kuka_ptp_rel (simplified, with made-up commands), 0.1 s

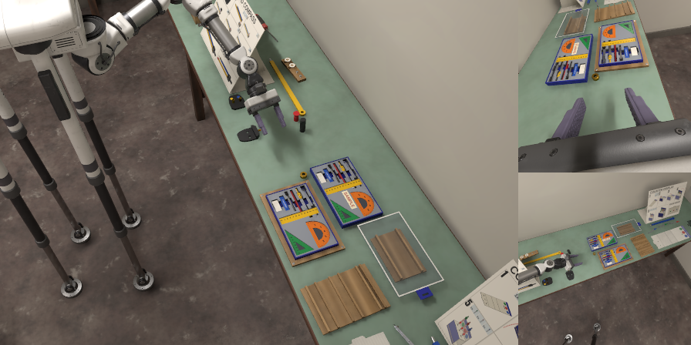R joints -30 108 121 102 0 13 85, 759 -290 906, 16 -80 -57, -98 -19 0, 62. Torso joints 652. Base. Camera 351 -1448 2186, 18 60 -78, 95 -31 -1

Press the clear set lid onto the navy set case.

PTP_REL {A1 -0.08, A2 0.05, A3 -0.05, A4 0.11, A5 0.00, A6 -0.04, A7 0.01}
SET_base({forward 10.5, left -12.4, turn_left -1.13})
